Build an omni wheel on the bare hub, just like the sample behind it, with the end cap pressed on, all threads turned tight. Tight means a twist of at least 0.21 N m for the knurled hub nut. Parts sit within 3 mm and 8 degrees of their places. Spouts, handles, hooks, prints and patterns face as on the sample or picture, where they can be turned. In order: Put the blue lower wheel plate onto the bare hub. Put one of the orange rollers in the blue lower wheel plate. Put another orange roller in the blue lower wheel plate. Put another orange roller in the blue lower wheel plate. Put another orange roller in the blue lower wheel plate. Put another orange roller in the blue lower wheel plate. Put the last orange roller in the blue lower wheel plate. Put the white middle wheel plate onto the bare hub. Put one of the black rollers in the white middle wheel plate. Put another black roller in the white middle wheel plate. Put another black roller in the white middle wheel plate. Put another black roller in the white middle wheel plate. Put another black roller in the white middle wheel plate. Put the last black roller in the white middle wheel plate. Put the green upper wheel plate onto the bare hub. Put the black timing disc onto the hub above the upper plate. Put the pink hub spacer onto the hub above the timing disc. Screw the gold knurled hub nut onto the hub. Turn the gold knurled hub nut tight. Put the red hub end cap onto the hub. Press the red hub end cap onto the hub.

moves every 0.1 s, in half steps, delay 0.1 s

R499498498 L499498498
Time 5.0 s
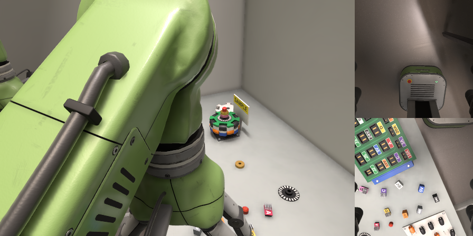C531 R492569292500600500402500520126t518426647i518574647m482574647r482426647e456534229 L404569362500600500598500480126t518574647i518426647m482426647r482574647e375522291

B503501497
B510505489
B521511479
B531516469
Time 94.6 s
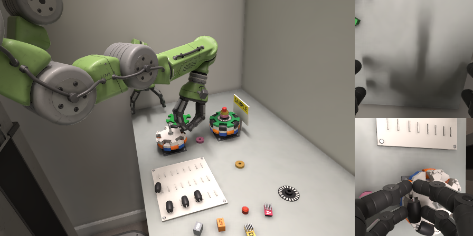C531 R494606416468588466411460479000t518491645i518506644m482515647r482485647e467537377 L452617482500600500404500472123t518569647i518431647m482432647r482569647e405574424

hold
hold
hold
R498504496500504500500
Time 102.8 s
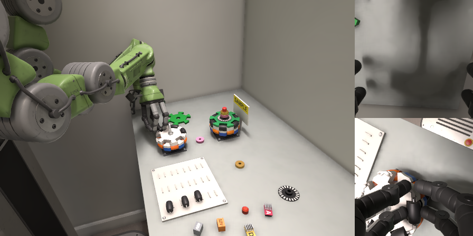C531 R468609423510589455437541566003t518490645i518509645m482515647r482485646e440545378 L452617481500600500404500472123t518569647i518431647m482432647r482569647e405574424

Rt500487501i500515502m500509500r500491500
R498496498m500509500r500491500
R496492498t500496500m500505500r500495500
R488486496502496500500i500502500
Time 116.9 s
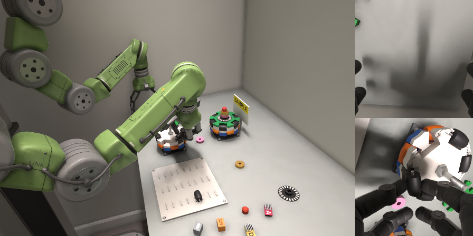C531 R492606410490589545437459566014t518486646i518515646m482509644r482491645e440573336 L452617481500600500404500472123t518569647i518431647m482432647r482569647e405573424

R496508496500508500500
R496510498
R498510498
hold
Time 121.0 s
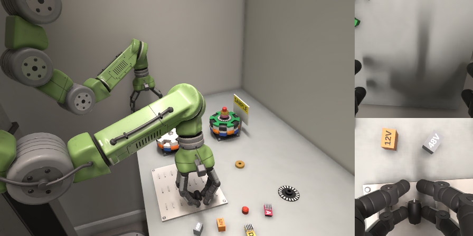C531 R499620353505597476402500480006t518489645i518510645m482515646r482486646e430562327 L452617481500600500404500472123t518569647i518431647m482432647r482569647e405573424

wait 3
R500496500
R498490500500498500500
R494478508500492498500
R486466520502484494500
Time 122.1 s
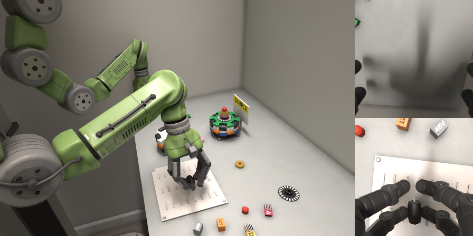C531 R495611362518596481409509458005t518489645i518510644m482515646r482486646e426560324 L452617481500600500404500472123t518569647i518431647m482432647r482569647e405573424

R463478576514450486500
R463480576514450486500
R465482576514450488500
R465486576516450490500
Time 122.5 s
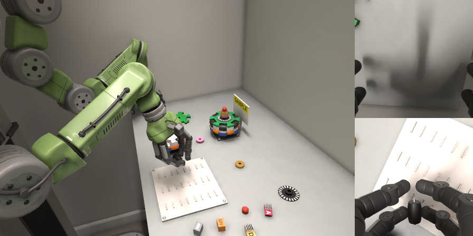C531 R486606382535594502437525427005t518489645i518510644m482515646r482486646e421562319 L452617481500600500404500472123t518569647i518431647m482432647r482569647e405573424

R467488578518450490500
R471494576518454492500
R483506558514464496500
R496516536510478498500
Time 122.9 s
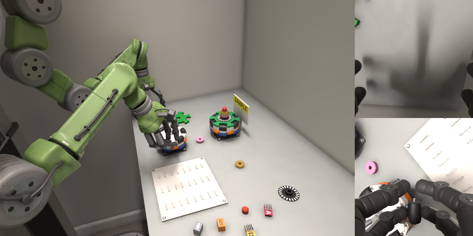C531 R480604398537590523464536414005t518489645i518510644m482515646r482486646e421564317 L452617481500600500404500472123t518569647i518431647m482432647r482569647e405573424

R500514516506490500500
R500504504504496500500
hold
hold
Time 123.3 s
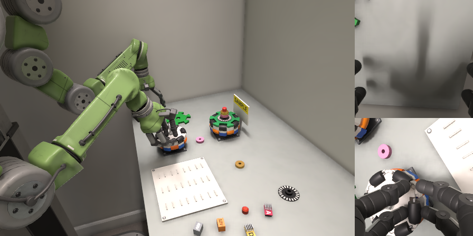C531 R480606403535589531474541412005t518489645i518510644m482515646r482486646e421566318 L452617481500600500404500472123t518569647i518431647m482432647r482569647e405573424

hold
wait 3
R500502500
R502506502
R502508500
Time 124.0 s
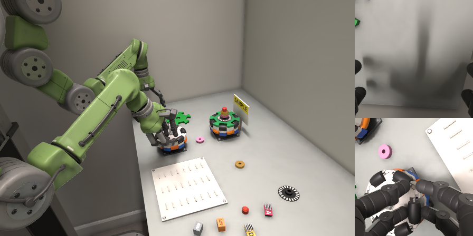C531 R480607403535589531474541412005t518489645i518510644m482515646r482486646e422566318 L452617481500600500404500472123t518569647i518431647m482432647r482569647e405573424

R500508498
R498506498
R498506500
hold
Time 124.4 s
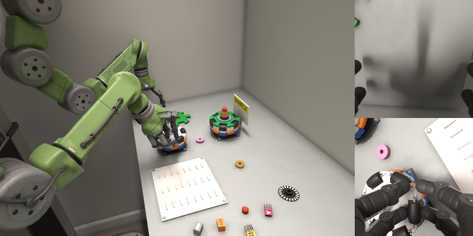C531 R480608403535589531474541412005t518489645i518510644m482515646r482486646e421566318 L452617481500600500404500472123t518569647i518431647m482432647r482569647e405573424

hold
hold
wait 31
L506484494500504500500
R498500498t500497500i500503501m500497499r500502499 L518470488500510500500
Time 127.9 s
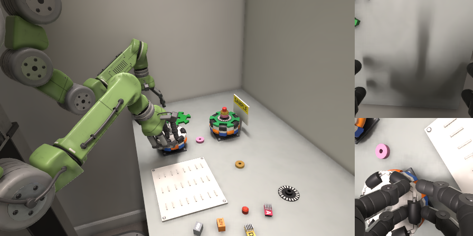C531 R480609403535589531474541412005t518489645i518510644m482515646r482486646e422567318 L453615481500600500404500473123t518569647i518431647m482432647r482569647e405573424

Rt500492501i500509502m500504500r500496500 L546474474500522500500
Rt500488501i500513502m500508500r500491500 L576486459500534500500
R500498498t500490501i500512501m500509500r500490500 L594496449500540500500
R500494496r500493501 L597504447500542500500
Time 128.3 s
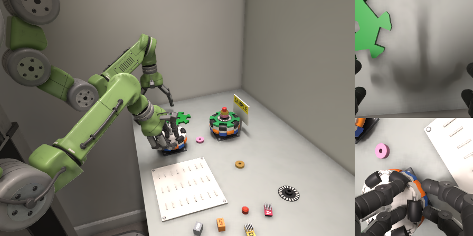C531 R480609403535589531474541412024t518480646i518519646m482520646r482481646e421567318 L465612475500600500400500492123t518569647i518431647m482432647r482569647e408571426

R500484488498498502500 L591512449500540498500
R508474478494496506500t500499500 L582518453500536498500
R538476464486492514500 L554524469500526498500
R570484451478486520500 L524526486498514498500
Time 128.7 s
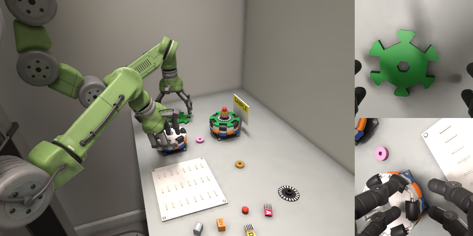C531 R482605400531591529475537410033t518476647i518524646m482525646r482475647e421565318 L484615464499600501402499520123t518569647i518431647m482432647r482569647e418571429

R587492447474484524500 L506518496
R593500447472484524500 L500506500500502498500
R592506449472482522500
R582510453474484520500
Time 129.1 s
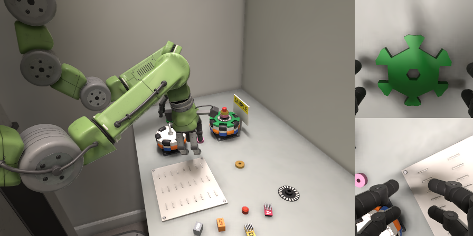C531 R501605388511599513481515403033t518476647i518524646m482525646r482475647e433560331 L485619464500600500403500524123t518569647i518431647m482432647r482569647e419573429

R558512465480488514500
R534514478486492508500
R514510488492496502500
hold
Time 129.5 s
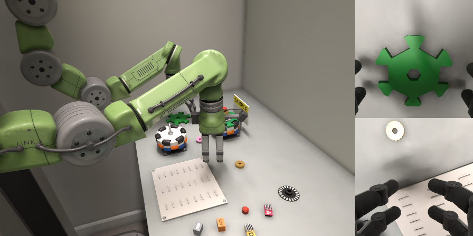C531 R513608381500600500489500401033t518476647i518524646m482525646r482475647e448553339 L485619464500600500403500524123t518569647i518431647m482432647r482569647e419573429

hold
hold
R498500500500500500500
hold
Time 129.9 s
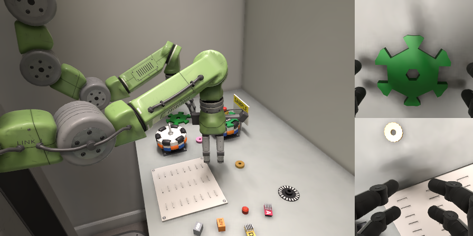C531 R512608381500600500489500401033t518476647i518524646m482525646r482475647e448554339 L485619464500600500403500524123t518569647i518431647m482432647r482569647e419573429

Rt500497501i500502501m500502501r500498500
Rt500486504i500514504m500514504r500486503
Rt500470504i500532504m500532504r500468503
Rt500458500i500542500m500542500r500458500
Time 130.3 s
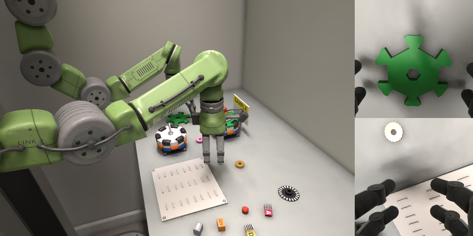C531 R512608381500600500489500401060t518462650i518537650m482538650r482463650e448554339 L485619464500600500403500524123t518569647i518431647m482432647r482569647e419573429

Ri500537496m500536496r500463496
Rt500479496r500478496
Rt500490497
hold
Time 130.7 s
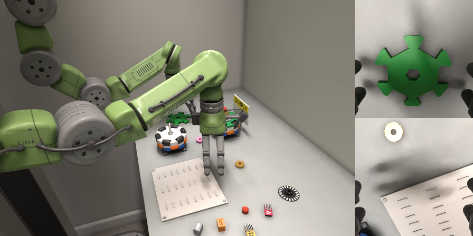C531 R512608381500600500489500401126t518427647i518573647m482572647r482427647e448554339 L485619464500600500403500524123t518569647i518431647m482432647r482569647e419573429

Rt500498499i500501500
Rt500501500m500501500
Rt500509500i500494500m500494500r500506500 L498506498t500494500i500506500m500505500r500494500
Rt500513500i500488500m500488500r500511500 L500522498t500489500i500511500m500511500r500489500
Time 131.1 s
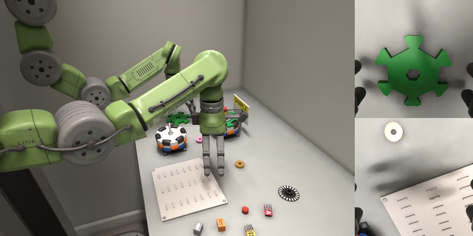C531 R512608381500600500489500401126t518426647i518574647m482574646r482426647e448554339 L485619464500600500403500524122t518569647i518431647m482432647r482569647e419573429

Rt500511500i500488500m500488500r500511500 L500528500t500489500i500512500m500512500r500488500
Rt500509500i500489500m500489500r500511500 L500520500t500492500i500511500m500510500r500489500
Rt500506500i500489500m500488500r500511500 L498510498t500495500i500505500m500504500r500496500
Rt500505500i500489500m500488500r500511500 Lt500500501i500501500m500501500r500499500
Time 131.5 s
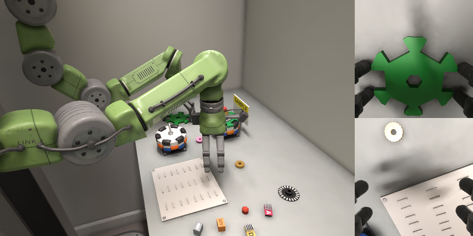C531 R512608381500600500489500401100t518442647i518558647m482557647r482442647e448554339 L486623464500600500403500524099t518558647i518443646m482443646r482558646e418574428

Rt500505500i500489500m500488500r500511500 Lt500502501i500507501m500508501r500492501
Rt500506500i500489498m500488496r500511499 Lt500498501i500514501m500515501r500486501
Rt500507500i500489494m500488492r500511495 Lt500494501i500518501m500518501r500482501
Rt500508500i500488489m500487487r500512490
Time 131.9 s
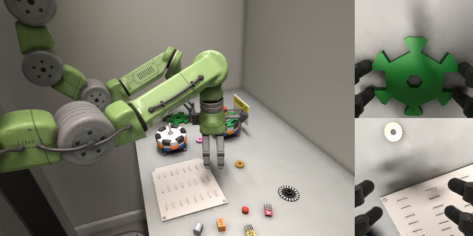C531 R512608381500600500489500401082t518447647i518546646m482543645r482454646e448554339 L486623464500600500403500524098t518559648i518445647m482445647r482557646e419574428

Rt500509498i500489486m500495493r500512485 Lr500482501
Rt500509494i500496493m500496493r500504493 Li500515501
Rt500509491i500497494m500498495r500503493 L496504500
Rt500509488r500501497 L496502500
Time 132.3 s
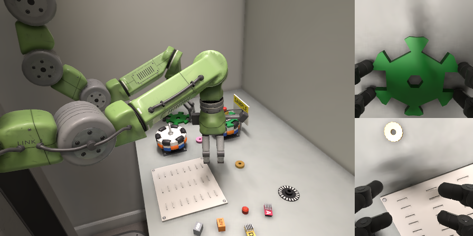C531 R512608381500600500489500401059t518459643i518534633m482534634r482466634e448554339 L486623464500600500403500524097t518558648i518445647m482445647r482557646e418574428

Rt500504494m500499498 L496496498
Rt500503495 L496490498
Rt500502496 L498476498500498500500
Rt500503500i500497499m500497499r500503499 L498460496500496500500
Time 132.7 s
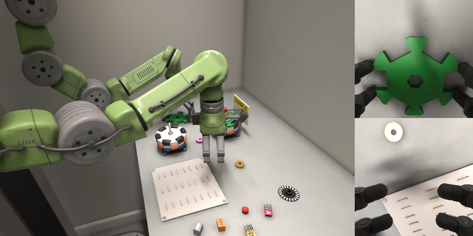C531 R512608381500600500489500401050t518466633i518532631m482532631r482468631e448554339 L485621464500600500403500523097t518558648i518446647m482446647r482557646e418574428

Rt500503501i500493498m500494498r500506498 L496442480500490500500
Rt500501499i500500501m500501500r500499500 L494426452500480500500
Ri500502501r500498501 L491422424500474500500
Rm500504501 L487428406500472500500
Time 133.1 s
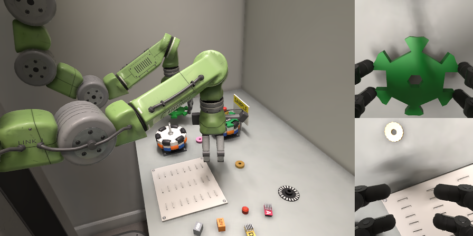C531 R512608381500600500489500401046t518468632i518530631m482531630r482469630e448554339 L484607454501600500401501510097t518558648i518446647m482446647r482557646e417569426

Ri500502500 L487440394500472500500
Rr500499500 L487450388498470502500
L485462386498472502500
L485472390498474502500
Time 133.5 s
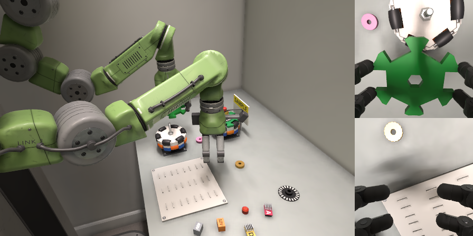C531 R512608381500600500489500401048t518468631i518532631m482532631r482468631e448554339 L482595431500600501401500489097t518558648i518446647m482446647r482557646e410561421

L487488410498478500500
L491508442498484500500
L496516470
L498510488498498500500
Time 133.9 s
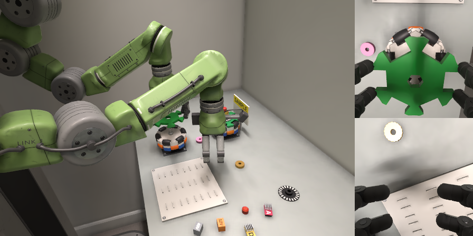C531 R512608381500600500489500401048t518468631i518532631m482532631r482468631e448554339 L480596417500600500403500477097t518558648i518446647m482446647r482557646e408561419

hold
hold
hold
L500500500
L502502500500498500500
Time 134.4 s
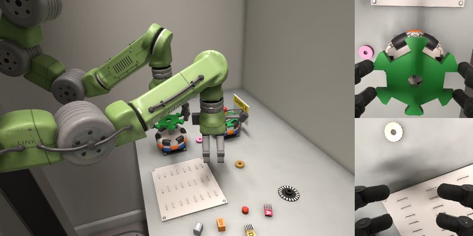C531 R512608381500600500489500401048t518468631i518532631m482532631r482468631e448554339 L480596417500600500403500477097t518558648i518446647m482446647r482557646e408562419

L500510500e502502500
L498516500e496502500
L498524498e492506500
L498530498e492510500
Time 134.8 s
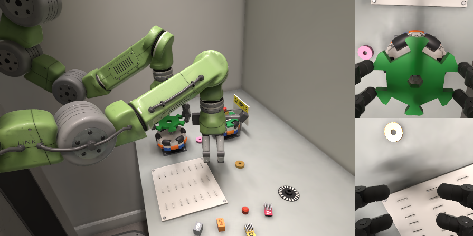C531 R512608381500600500489500401048t518468631i518532631m482532631r482468631e448554339 L481599417500600500403500476097t518558648i518446647m482446647r482557646e408563419

L498528500
L498520500
hold
hold
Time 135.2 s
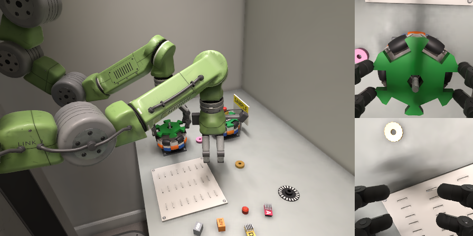C531 R512608381500600500489500401048t518468631i518532631m482532631r482468631e448554339 L480605417500600500403500476097t518558648i518446647m482446647r482557646e407565419

hold
hold
L498504498
L498510498
L500512498
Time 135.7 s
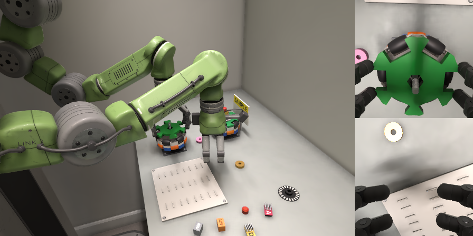C531 R512608381500600500489500401048t518468631i518532631m482532631r482468631e448554339 L480605417500600500403500476097t518558648i518446647m482446647r482557646e407566419

L498512498
L498510498
L498508498
L498506500
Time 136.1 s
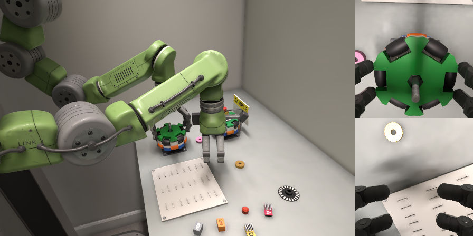C531 R512608381500600500489500401048t518468631i518532631m482532631r482468631e448554339 L481608417500600500403500476097t518558648i518446647m482446647r482558646e407567419

hold
hold
L498506498500502500500
L498506498500504500500
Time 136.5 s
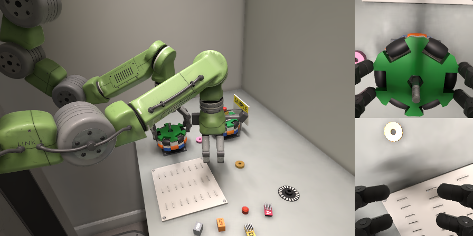C531 R512608381500600500489500401048t518468631i518532631m482532631r482468631e448554339 L481608417500600500403500476097t518558648i518446647m482446647r482558646e407567419

L496506500500502500500
L496506500500498500500
L498506500500494500500
L498502498
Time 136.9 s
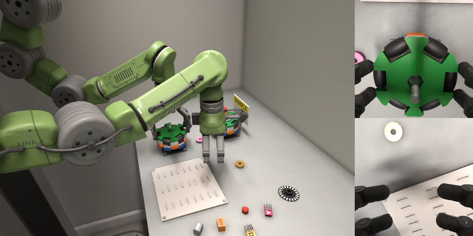C531 R512608381500600500489500401048t518468631i518532631m482532631r482468631e448554339 L481608417501600500403501477097t518558648i518446647m482446647r482558646e406567419

hold
L498498498500502500500
hold
L498498498500502500500
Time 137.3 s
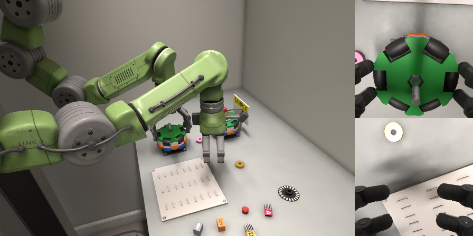C531 R512608381500600500489500401048t518468631i518532631m482532631r482468631e448554339 L481609417500600500403500475097t518558648i518446647m482446647r482558646e406567419

hold
hold
hold
hold
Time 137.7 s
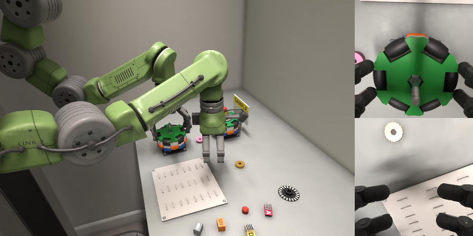C531 R512608381500600500489500401048t518468631i518532631m482532631r482468631e448554339 L481609417500600500403500476097t518558648i518446647m482446647r482558646e406567419

hold
hold
R500498498m500499500r500501500 Lt500494501i500513500m500513500
R508486494t500501499 L498498500t500497500i500506500m500506500r500491501
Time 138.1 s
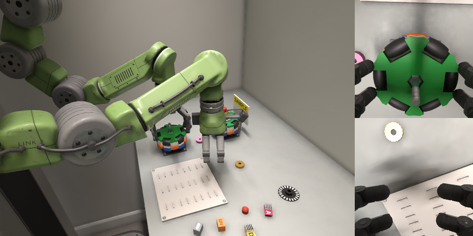C531 R512608381500600500489500401048t518468631i518532631m482532631r482468631e448554339 L481609417500600500403500476097t518558648i518446647m482446647r482558646e406567419

R520478486 L498496500t500501500i500500501m500500501r500501500
R550490470 Li500499500m500499500
R582508455 Lt500502500i500499500m500499500r500502500
R597522447 Lt500502500i500498500m500498500r500502500
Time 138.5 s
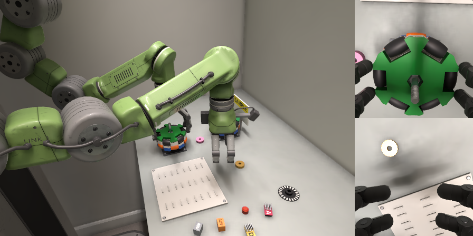C531 R523606375500600500489500401047t518469630i518532631m482532631r482468631e455552340 L480608417500600500403500476100t518560648i518444647m482444647r482559646e406567419

R601528443 L500496500t500504500i500497500m500497500r500503500
R599532443i500499500 L498478502t500505499i500492500m500492500r500506500
R597536445 L498462512r500505500
R590538449 L503468554r500503500e508466504
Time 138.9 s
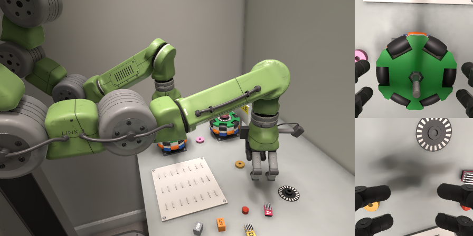C531 R545614363499600500489500401047t518469630i518532631m482532631r482468631e472549339 L481604418500600500403500476112t518565647i518438647m482437647r482565646e407565419

R580538453 L505482598e512468508
R554538469 L503496620i500499500m500499500e516480512
R524534488 L499506626
R506518496 L491508626
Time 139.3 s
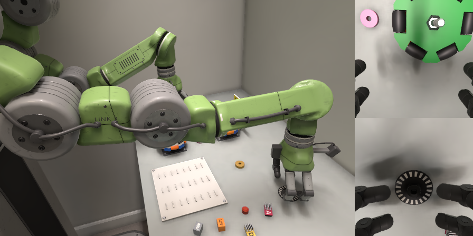C531 R558622356499600500489500401046t518469630i518531631m482532631r482468631e484546338 L482602442500600499403500476114t518566647i518436647m482436647r482565646e410560422

L481512624t500499500
R496500500 L467518616
L455520600
L453518568
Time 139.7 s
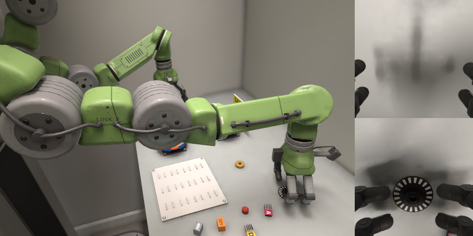C531 R558623356500600500489500401046t518469630i518531631m482532631r482468631e484547338 L476606467500600499403500476114t518565647i518435647m482435647r482565646e412561426

L460512536
L476506512
L490502502
hold
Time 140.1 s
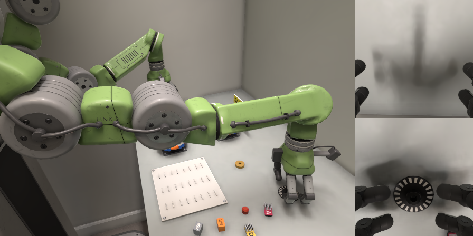C531 R558623356500600500489500401046t518469630i518531631m482532631r482468631e484547338 L470608472500600500403500476114t518565647i518435647m482435647r482565646e410561426

hold
R500514500
R500526500
R498522500
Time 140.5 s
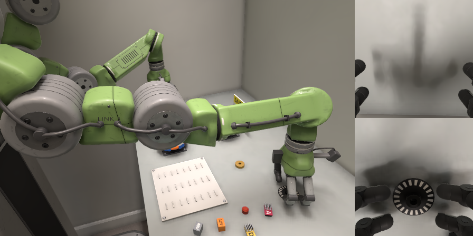C531 R558626356500600500489500401046t518469630i518531631m482532631r482468631e484548338 L470608472500600500403500476114t518565647i518435647m482435647r482565646e410562426

R498512498
R498506498
hold
Ri500501500
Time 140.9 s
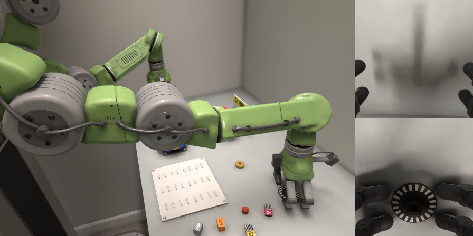C531 R558627356500600500489500401046t518469630i518531631m482531630r482469631e485548338 L470608472500600500403500476114t518565647i518435647m482435647r482565646e410562426

hold
Rt500505500i500497500m500497500r500503500
Rt500510500i500491500m500492500r500508500
Rt500511500i500488500m500488500r500512500
Rt500501500i500498500m500498500r500502500
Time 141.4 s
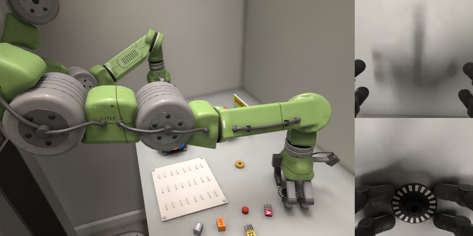C531 R558627356500600500489500401035t518475631i518527630m482528630r482473630e485548338 L470608472500600500403500476114t518565647i518435647m482435647r482565646e410562426

Rt500501498i500498498m500495498r500504498
Rt500503497i500495496m500491496r500508496
R496502498i500494496
R496496498i500494498
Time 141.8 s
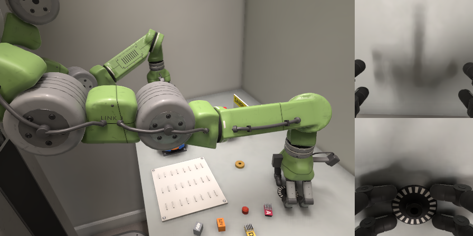C531 R558627356500600500489500401032t518476630i518524629m482528630r482473630e485548338 L470608472500600500403500476114t518565647i518435647m482435647r482565646e410562426

R496486500i500495498
R494468502t500502499i500496499m500492497r500507497
R484454508i500498499m500494498r500506498
R456444530500502500500
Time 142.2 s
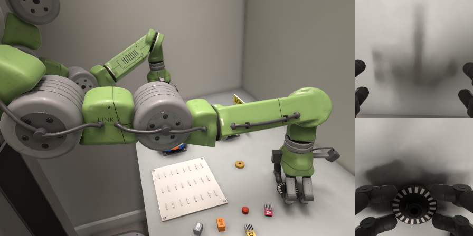C531 R557622357501600500489500401032t518476630i518524629m482527630r482473630e482547338 L470608472500600500403500476114t518565647i518435647m482435647r482565646e410562426

R429442553500504500500i500496499m500492497r500508497
R411448567500504502500t500503499m500491497
R401458575500506502500i500495498r500509496
R399466577m500491496
